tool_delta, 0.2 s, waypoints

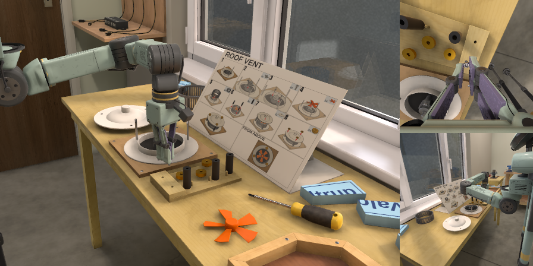R -79 471 937, 1 100 0, -69 0 -73, 9. Base. Camera 568, 0 40 92, 100 -1 0

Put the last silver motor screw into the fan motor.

R461473481499499510491 B500500500
